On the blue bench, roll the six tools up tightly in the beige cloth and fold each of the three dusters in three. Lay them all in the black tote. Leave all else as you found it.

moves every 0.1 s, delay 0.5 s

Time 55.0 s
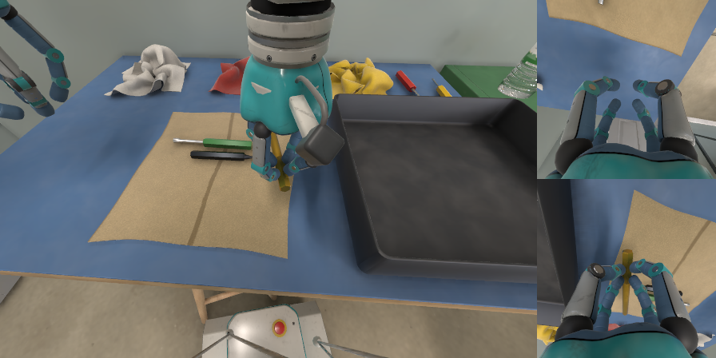C552 R502549295500600500413500550012t500489622i515500623m500514623r486500623e571486310 L430533303500600500583500444029t500521623i521500623m500479623r479500623e373467261 E491552

R492499508500483500500
R492498508500483500500
R492498508500483501500
R492498508500483501500
R492498509501483500500
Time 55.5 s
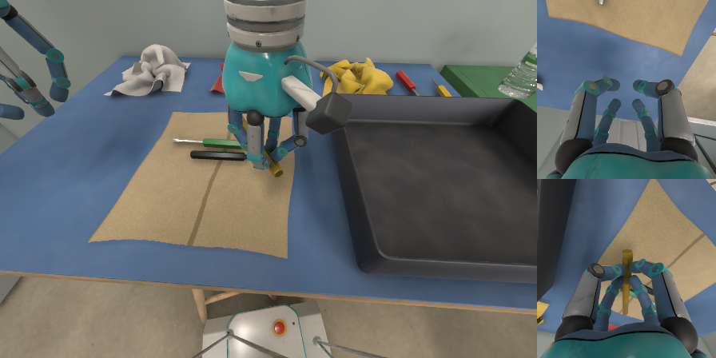C552 R498549299500600500402500520011t500489622i515500623m500514623r486500623e567484310 L430533303500600500583500444029t500521623i521500623m500479623r479500623e373467261 E491552

R492498509501483500500
R492498508500484500500
R492498508500484501500
R492499508500483501500e491495500
R492498508500483500500
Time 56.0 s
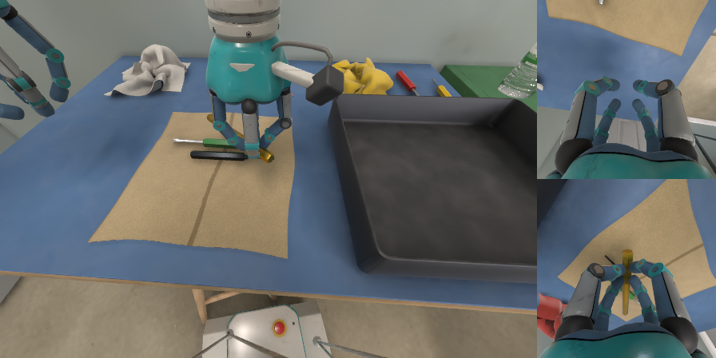C552 R493549304500600500401500487011t500489622i515500623m500514623r486500623e563482310 L430533303500600500583500444029t500521623i521500623m500479623r479500623e373467261 E491552

R492498507500483500500
R494499506500484501500
R494502506500486501500
R494505506501490500500
R496510503501495500500
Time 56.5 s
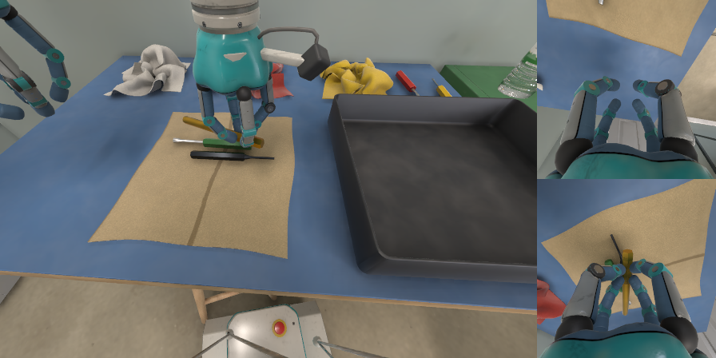C552 R489549309500600500410500456011t500489622i515500623m500514623r486500623e558480310 L430533303500600500583500444029t500521623i521500623m500479623r479500623e373467261 E491552

R499512501500498500500
R500508500
R500501499
hold
hold
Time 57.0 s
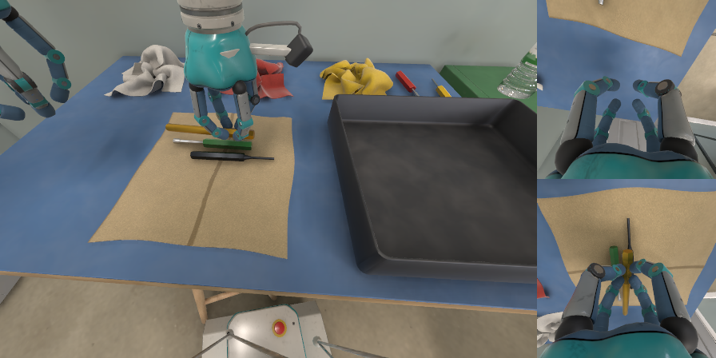C552 R485551313500600500424500435011t500489622i515500623m500514623r486500623e555481309 L430533303500600500583500444029t500521623i521500623m500479623r479500623e373467261 E491552

R501499500
R501500500
R501502500500499500500
R501503501500498500500
R500503501500498500500
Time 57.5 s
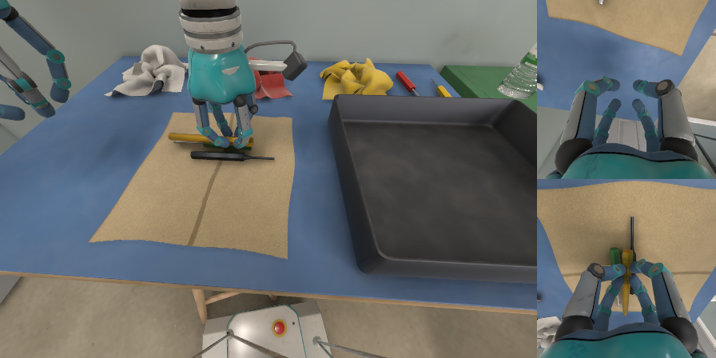C552 R485555313500600500424500435011t500489622i515500623m500514623r486500623e554483309 L430533303500600500583500444029t500521623i521500623m500479623r479500623e373467261 E491552

R500502500
R501501499500499501500
R501500499500499501500
hold
hold
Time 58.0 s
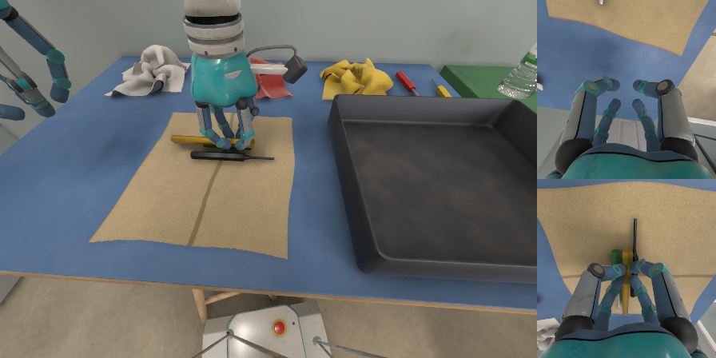C552 R485557314500600500426500433011t500489622i515500623m500514623r486500623e554484309 L430533303500600500583500444029t500521623i521500623m500479623r479500623e373467261 E491552

hold
Rt500517489i473500481m500473480r527500481
Rt500503497i490500494m500490494r509500494
R500499500t500492501i504500500m500505500r495500500
Rt500490501i506500500m500507500r493500500
Rt500490502i507500500m500508500r493500500
Rt500495501m500505500
Rt500499500i502500500m500502500r498500500
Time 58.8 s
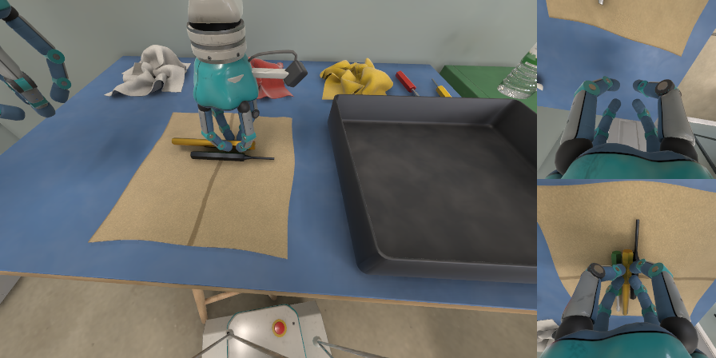C552 R486558314500600500427500432012t500489622i515500623m500514623r486500623e555484309 L430533303500600500583500444029t500521623i521500623m500479623r479500623e373467261 E491552

Rt500501500
Ri499500500m500499500r501500500
hold
hold
hold
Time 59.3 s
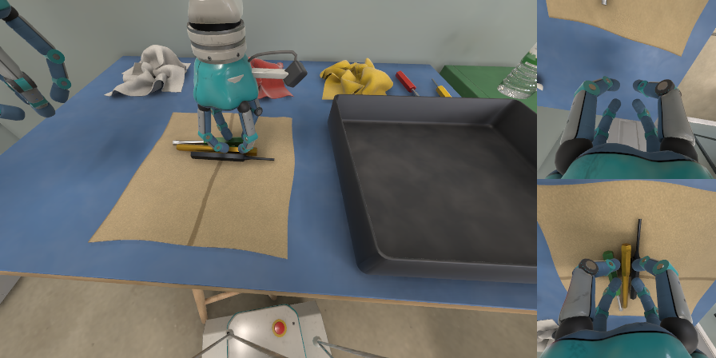C552 R486558315500600500427500432029t500478623i521500623m500521623r479500623e555484309 L430533303500600500583500444029t500521623i521500623m500479623r479500623e373467261 E491552

R500488499t500497500i503500500m500503500r497500500
R501477499
R505466501t500498500
R510460503
R523470509500499499500e523479506
R536484515e532484505
R542493518500500500500e539492502
